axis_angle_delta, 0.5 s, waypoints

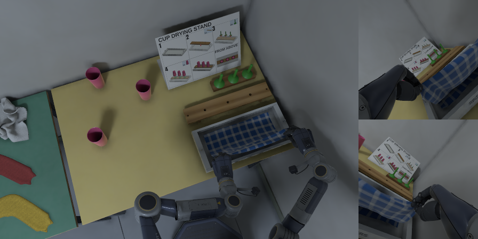R 551 -406 980, 44 3 -90, 89 6 44, 0, tips 16 49 121, 28 51 125, 6 56 126, -10 43 56, -22 42 51. L 501 -96 980, 44 -3 -90, -89 6 -44, 0, tips 19 -49 121, 16 -58 126, 5 -39 118, -10 -43 56, -22 -42 51. Base. Camera 327 118 2173, 30 -5 -95, -18 -98 0

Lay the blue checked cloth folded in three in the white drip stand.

right position: 2.9 0.5 -6.7; rotation: -0.02 1.00 0.01 4.7; thumb: 0.3 2.2 -1.3; index: -0.8 -1.3 -0.6; middle: -0.2 -1.8 -1.1; ring: 0.0 0.0 0.0; little: 0.1 0.0 0.0
left position: 2.9 0.4 -6.7; rotation: 0.05 1.00 0.00 4.6; thumb: 0.1 -2.3 -1.3; index: 0.3 2.1 -0.9; middle: 0.0 0.2 -0.1; ring: 0.0 0.0 0.0; little: 0.0 0.0 0.0
base: 0.0 0.0 0.0
